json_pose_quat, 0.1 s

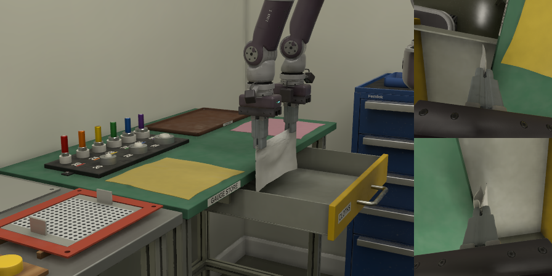R 479 -93 921, 0 0 -100, -100 0 0, 2. L 479 105 920, -1 0 -100, 100 0 -1, 3. Base. Camera -106 1335 1262, 50 -83 -23, -86 -51 -1
{"right": {"position": [0.479, -0.093, 0.921], "rotation": [0.002, -0.707, 0.708, -0.001], "gripper": 0.002}, "left": {"position": [0.479, 0.105, 0.920], "rotation": [0.003, -0.708, -0.706, 0.003], "gripper": 0.003}, "base": [0.000, 0.000, 0.000]}

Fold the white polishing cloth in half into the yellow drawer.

{"right": {"position": [0.477, -0.093, 0.900], "rotation": [0.003, -0.706, 0.708, -0.002], "gripper": 0.000}, "left": {"position": [0.477, 0.106, 0.900], "rotation": [0.002, -0.708, -0.706, 0.002], "gripper": 0.005}}
